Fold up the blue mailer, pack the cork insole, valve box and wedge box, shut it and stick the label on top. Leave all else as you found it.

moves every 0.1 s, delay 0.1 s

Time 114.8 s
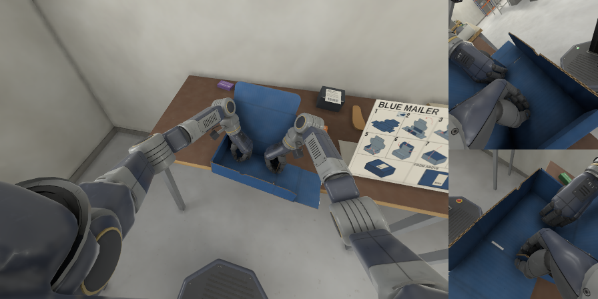C552 R553661351523594477408529528003t520534624i521554624m503551624r487547621l473552609e574606284 L514661366486599501414487550002t515464624i521447624m504445624r487442621l473440609e452598325

R500498497507502500500t496477500i500522500m500528500r499531501l500524500 Li500485504
R499492495516504501500t496478500i500525500m500527500r500521501l500521500e514527467 Lm499489505
R499483492520506502500t497490500i499525499m502523499r501515500l500512500 Li500484503m499489505r499500500
R498472489519508504500t499500501i500507501m501508501r501505500l500506500
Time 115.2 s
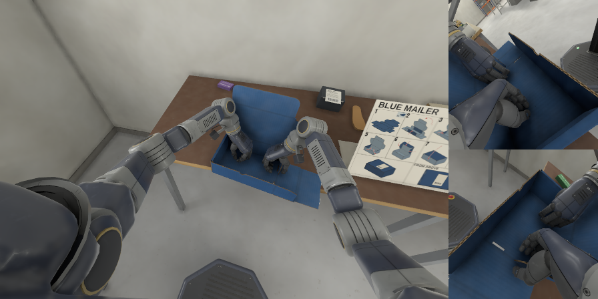C552 R552658349523597492410524536049t516513624i521577624m503578624r487574622l472576609e578616272 L514661366486599501414487550003t515464624i521446625m504444624r488442622l473440609e452598325

R499466487517510506500i500498502m501499502r500503500 Li500483503m499488505
R501465485514512507500i500493502m500494502 Li500484504m499488506
R507473485509516508500 Li501484504
R513485486504520509500i500498500 Li501484504m499488506
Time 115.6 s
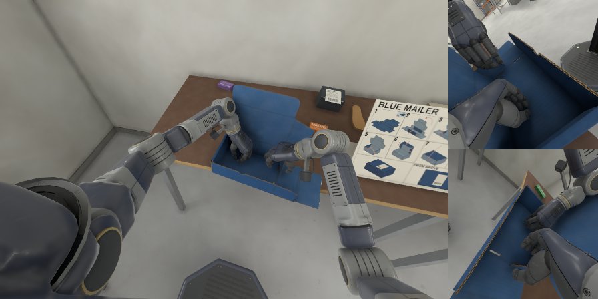C552 R552643344514598513416505554048t515516625i521579626m504579625r487578622l472580609e577625257 L514661366486599502414487550005t515464624i520444624m504443624r487442622l473440609e452598325

R518493487501523510500 Li501483504m499488506
R521496488500524511500
R521498487500524511500
R520499486500524510500 Li501483504m499488506
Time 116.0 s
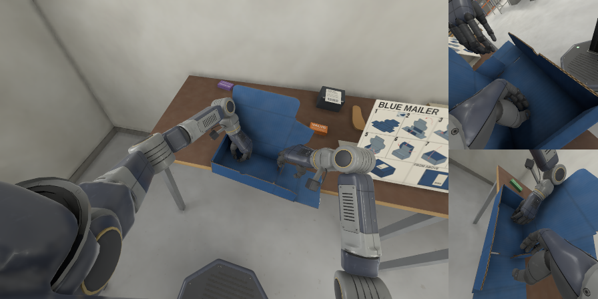C552 R559640338504599513437493577047t515516625i521578626m504578625r487578622l472580609e573629248 L514661367486599502414487550005t515464624i521444625m504443624r487442622l473440609e452598325

R519506483501525508500
R517514480503525505500 Li502482504m499487506
R515521477504525503500 Lm499487507
R514525474504526502500
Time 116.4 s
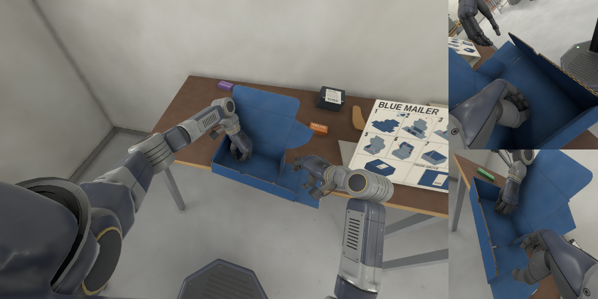C552 R567642330497599516471484594047t515516625i521578626m504578625r487578622l472580609e562634235 L514661367486599502414487550005t515464624i521444625m504443625r487442622l473440609e452598325

R511526471504524501500 Lm498487507
R508525469504519500500 Li501482504
R502522466502511500500
R494518461500502500500
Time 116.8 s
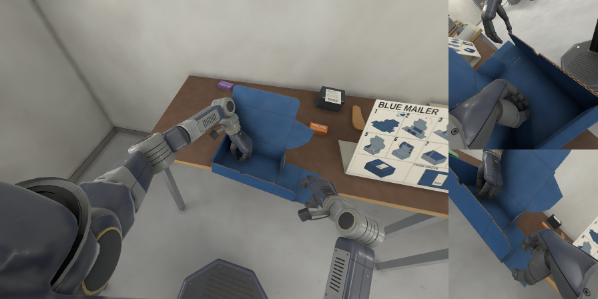C552 R572654316501597524508476597047t515516625i521578626m504578625r487578622l472580609e536630211 L514660367486599502414487550006t515464624i521443626m504443626r487442622l473440609e452598325

R490515458499496501500
R488514457499493501500e479478464
R491511469499494501500e492484470 Lm498486505
R497506487
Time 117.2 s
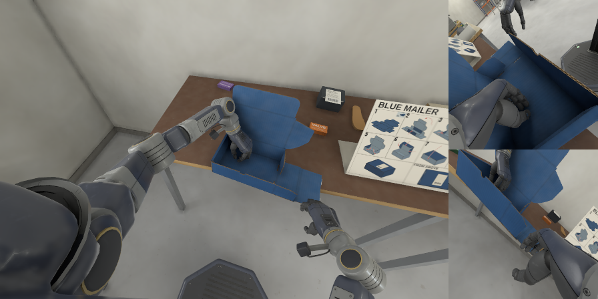C552 R568659299500597524504476597047t515516625i521578626m504578625r487578622l472580609e526623200 L514660367487599502414487550006t515464624i521443626m504443626r487442622l473440609e452598325

hold
Li502483502m499487505
hold
Lm499487505
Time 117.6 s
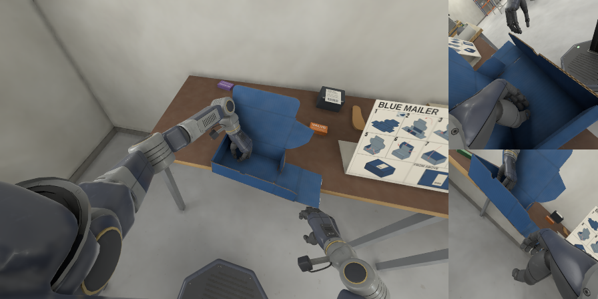C552 R567660295499597523502477597047t515516625i521578626m504578625r487578622l472580609e525621197 L514660367486599502414487549006t515464624i521442626m504442626r487442622l473440609e452598325

hold
R501501503
hold
R500501502
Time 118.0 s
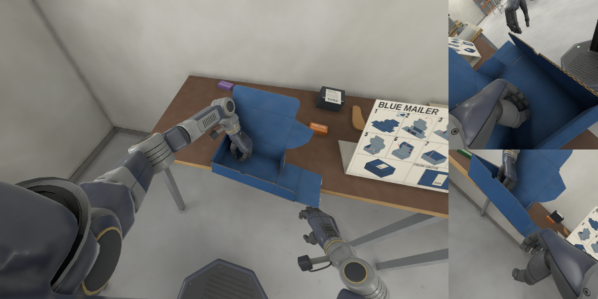C552 R567660296499597523502477597047t515516625i521578626m504578625r487578622l472580609e526622197 L514661367487599502414487549006t515464624i521442625m504443625r487442622l473440609e452598325

hold
hold
Li501484503
Re507501495
Re514501490 Li501485504m499486506
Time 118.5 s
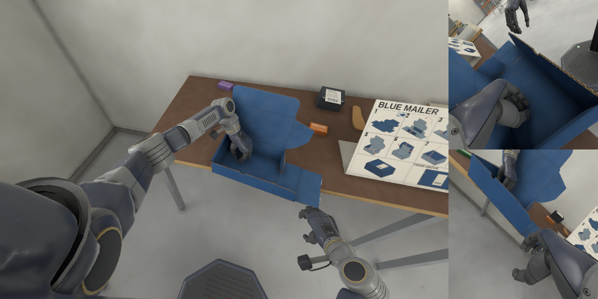C552 R567660296499597523502477597047t515516625i521578626m504578625r487578622l472580609e526622197 L514661367487599502414487549006t515464624i521442625m504443625r487442622l473440609e452598325

Re516500490
Re515500491
Rm500501500r500501500l500501500e515500491
R492501508t500491500i500509500m500509500r500509500l500509500e516501493
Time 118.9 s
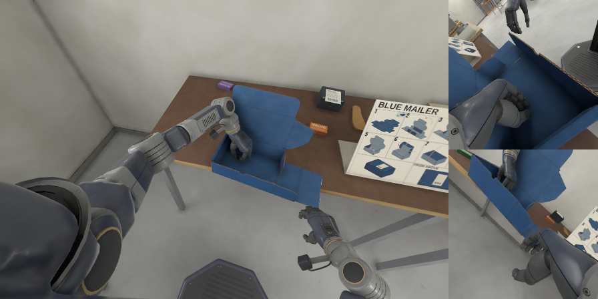C552 R567660296499597523502477597047t515516625i521578626m504578625r487578622l472580609e534622192 L514660367487599502414487549007t515464624i521442626m504442626r487442622l473440609e452598325

R479501519500499500500t500483500i500517500m500517500r500517500l500516497e513504501
R479501529500496500500t500476499i500521500m500523500r501520500l500520494 Li501485502
R491500536499493499500t500479498i500520498m500521500r501518500 Lm500487504
R502500540499489499500l500509495 Li501486502
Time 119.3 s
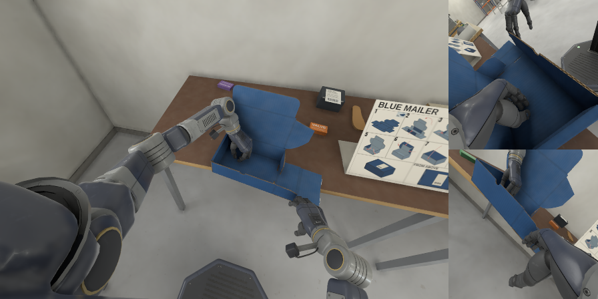C552 R560660305498597523498477597086t515496625i521597626m504597626r487596622l472598606e538624194 L514660367487599502414487549007t515464624i521442626m504442626r487442622l473440609e453598325

R507499541498484499500m500508499r500508499l500504498
R505498538497482499500
R499497533496482498500m499504499 Li500487503
R492497528494482498500m499500500 Lm499487505
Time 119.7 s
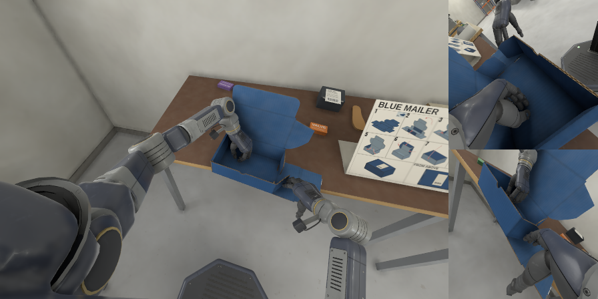C552 R561659322495598517471482594096t515488623i521604625m504608625r488607621l472604602e550634220 L514661367486599502414487549007t515464624i521442625m504443625r487442622l473440609e452598325

R488498523493482498500i500502499m500499500
R485498518494482497500i501503499m500498500
R482498513495482497500 Li500487503
R483499509496482498500i501503499
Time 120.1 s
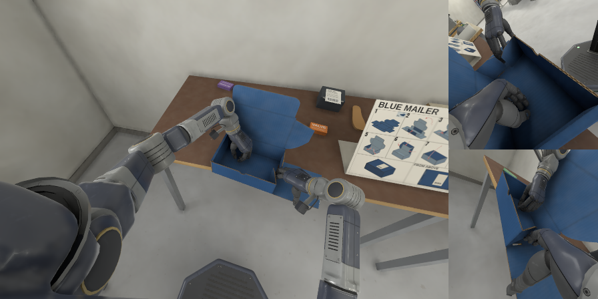C552 R555658330496600507446492584096t515487623i521606624m504607625r488607621l472604602e556634237 L514661367486599502414487549006t515464624i521442625m504443625r487442622l473440609e452598325

R485500505498481499500
R486501502499481499500 Li500488503
R487501500500481500500
R491501499500486501500
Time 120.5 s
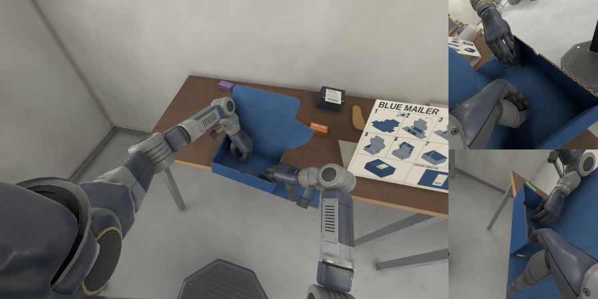C552 R548658330496600504424495564096t515487623i521607624m504607625r488607621l472604602e558633244 L514661367486599502414487549006t515464624i521442625m504443625r487442622l473440609e452598325

R497501500500494500500
Ri500499500 Lm500487506
Ri500498500
R503495501501506501500i500497501
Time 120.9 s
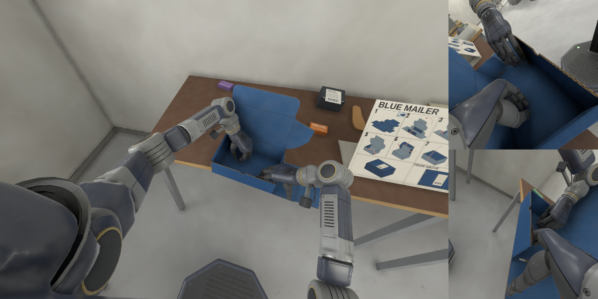C552 R547658330496600503420495560096t515487623i521606624m504607625r488607621l472604602e559633245 L514661367486599502414487549006t515464624i521442625m504443625r487442622l473440609e452598325

R508486501502515503500i500496501
R510476497505518505500i500494502 Li500488503m499486506
R510468492508516507500 L497515500500500502500
R514474484511516509500i500494502
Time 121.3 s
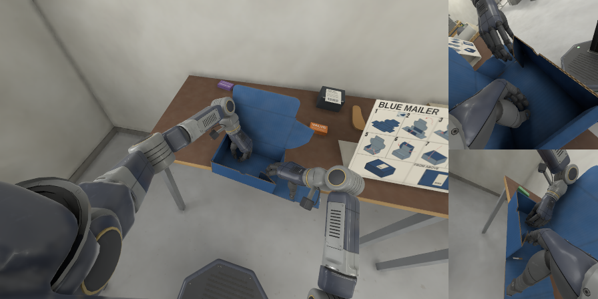C552 R551648329491599513437484576096t515487623i521600625m504607625r488607621l472604602e557634238 L514660367487599502414487550006t515464624i521442625m504443625r487442622l473440609e452598325

R521489477513518509500i500497501 Li500489503
R526505472515520509500i500501500
R528517470517521508500i500507498 Lm499485505
R528526469518521507500i500508498
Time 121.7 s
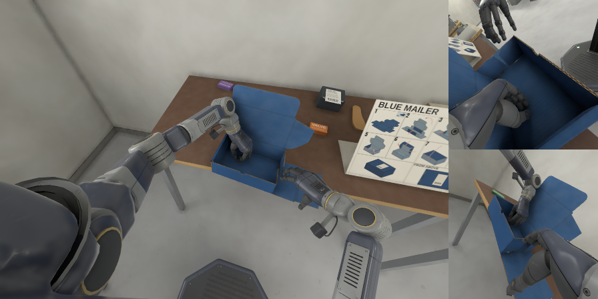C552 R561647318485591539465458584096t515487623i521600626m504607625r488607621l472604602e545633213 L514660367487599502414487550006t515464624i521442626m504443626r487442622l473440609e452598325

R527531469518521506500
R523534470517521504500i500503499
R519534472516520502500e465480480
R515536477517518501500e473488494 Lm499486505
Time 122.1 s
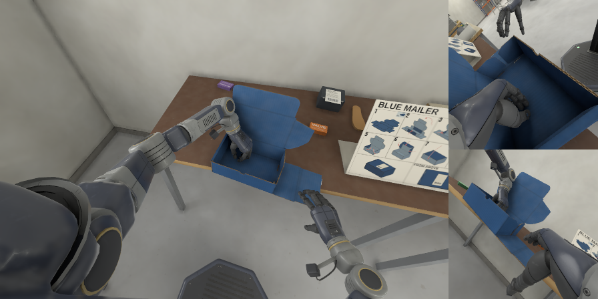C552 R571660305495576564494435576096t515487623i521604625m504606625r488607621l472604602e529623197 L514660367486599502414487550006t515464624i521442626m504442626r487442622l473440609e453598325

R511542483519514501500e490499505 Li501490502
R509545491518510500500e506510516
R509542504515506499500e516518527
R509534516510502499500
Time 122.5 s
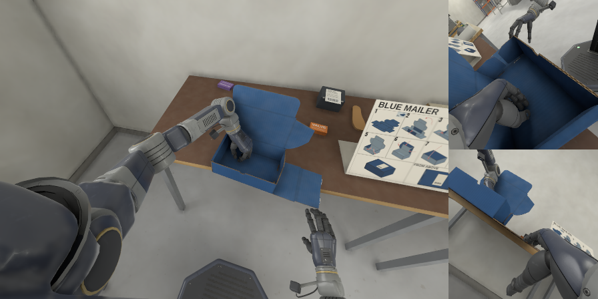C552 R575678301507557582505418556096t515487623i521603625m504606625r488607621l472604602e530626203 L514660367487599502414487550006t515464624i521442626m504443625r487442622l473440609e453598325

R510520525504500499500
R509503524
R506484512497498500500
R503469503495495500500
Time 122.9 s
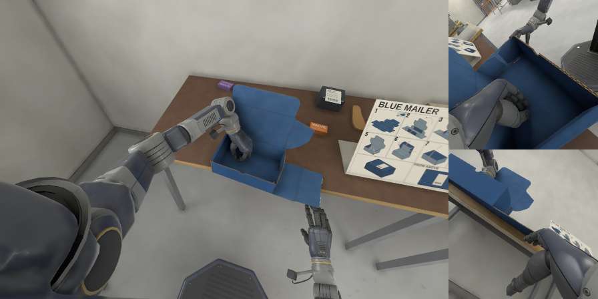C552 R579681309507553584504415553096t515487623i521603625m504606625r488607621l472604602e535630210 L514660367487599502414487550006t515464624i521442626m504443625r487442622l473440609e452598325

R502464500494491500500
R500463501493489500500
R497461503491488500500 Li501491502
R494460506491486500500
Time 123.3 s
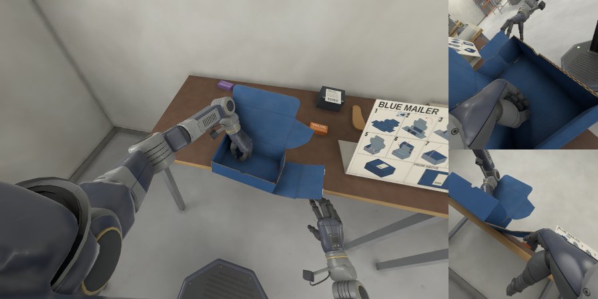C552 R578663309494563577494422563096t515487623i521603625m504606625r488607621l472604602e535628203 L514660367487599502414487550006t515464624i521442626m504443625r487442622l473440609e452598325

R491461510491486499500
R491469510492489499500m501501500
R495485506496494500500m501502500
R498496503m500501500
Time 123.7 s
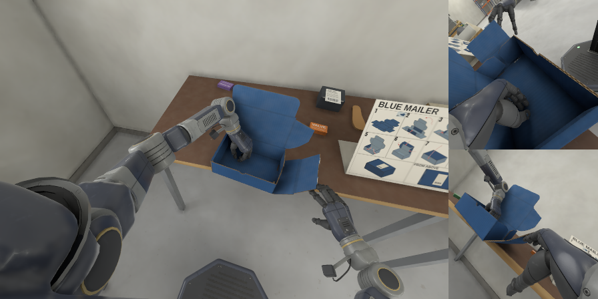C552 R575650311483571569483429569096t515487623i520602625m504607625r488607621l472604602e539629204 L514660367487599502414487550006t515464624i521442625m504443625r487442622l473440609e452598325

Ri501506498
R500501501500500500500m500499500
R498498503499499499500t500505501i501498499m500494500r500494500l500497502
R492484512495493498500i500496500
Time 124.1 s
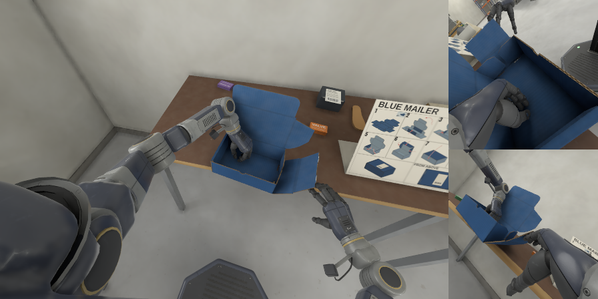C552 R574650312483571568482430569096t515488623i521604625m504605625r488606621l472604603e539629204 L514660367487599502414487550006t515464624i521442625m504443625r487442622l473440609e452598325

R486472521491487497500t500505501i500493500m500495500r500494500l500497502
R483470526489485496500t500507500i500494500m500495500r500494500l500497502
R481474528489485496500t500507500i500494500m500495500r500494500l500496502 L497515500i500491503
R479479529489485495500t500506500i500494500m500495500r500494500l500496502
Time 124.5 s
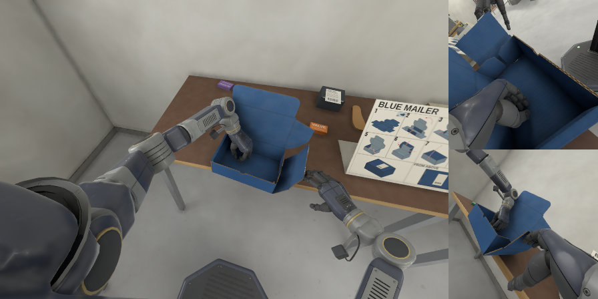C552 R567638321474581552464442573083t515497624i521593625m504598625r488597621l472599605e548634220 L514660367487599502414487549006t515464624i521443625m504443625r487442622l473440609e452598325

R477483530490485495500t500506500i500495500m500495500r500494500
R473489532490486494500t500507500i501495500m500495500r500494500l500497501 Lm499485505
R469496533491486493500i501495500m500495500r500494500l500496502
R469506531492485493500t500506500i500495500m500495500r500494501l500497501
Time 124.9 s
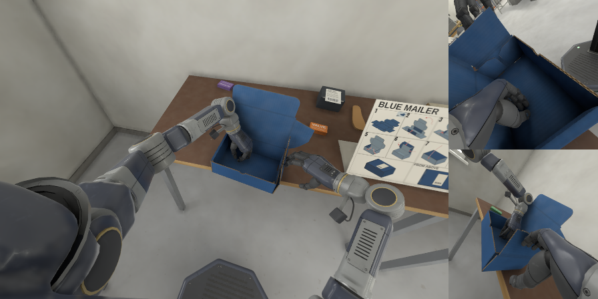C552 R555633333473590533443457570068t515505624i521584625m504592625r488590621l472595607e555634241 L514660367486599502414487550006t515464624i521443626m504442625r487442622l473440609e452598325

R472516527492485492500t500506500i500495500m500495500r500494501l500494502
R478526523492485492500t500506500i500495500m500495500r500495500l500491502
R484531519492485492500t500505500i500495500m500495500r500495500l500491501
R492530513493486491500t500505500i500496500m500495500r500495500 Li500490502m500486505
